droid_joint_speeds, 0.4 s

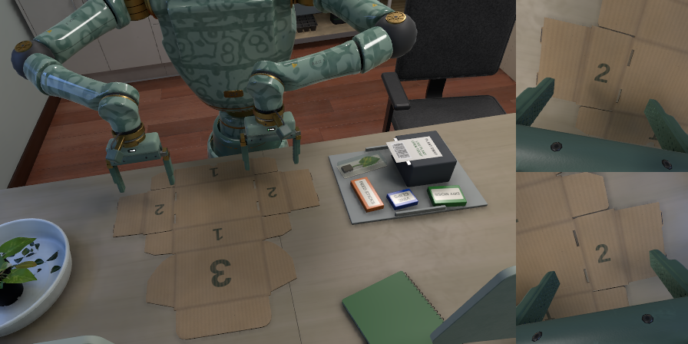R joints 91 44 -90 106 101 -95 85, 526 -189 857, 17 3 -98, 14 -99 0, 110. L joints 96 34 -97 112 104 -96 118, 473 113 856, 13 -2 -99, 16 -99 4, 110. Torso joints 255. Base. Camera 1153 146 1510, -70 -7 -71, -1 100 -8

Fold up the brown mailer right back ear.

[0.00, 0.00, 0.00, 0.00, 0.00, 0.00, 0.00, 0.00, 0.09, -0.10, -0.09, -0.03, -0.03, -0.01, 0.06, 0.00, 0.000, 0.000, 0.000, 0.000]
